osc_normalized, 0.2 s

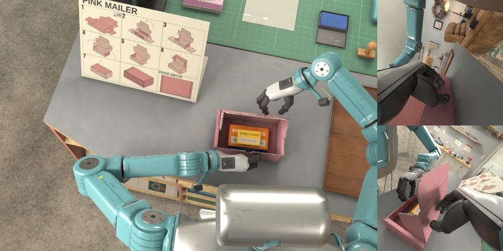R 511 -52 151, -21 -2 -98, -5 100 -1, 29, tips 15 24 124, 21 67 125, 4 69 125. L 379 2 40, 47 -44 -76, 7 88 -47, 27, tips 15 -27 124, 21 -68 125, 4 -70 125. Base. Camera -30 147 1283, 37 4 -93, 14 -99 1

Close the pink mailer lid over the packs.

[-0.125, 0.028, -0.096, -0.110, -0.166, 0.009, 0.37, 0.000, 0.000, 0.000, 0.000, 0.000, 0.000, 0.000, 0.000, 0.000, 0.000, 0.000, 0.000, 0.000, 0.000, 0.000, 0.51, -0.005, 0.055, 0.007, 0.000, -0.034, 0.002, 0.002, -0.013, 0.007, 0.000, 0.000, 0.000]
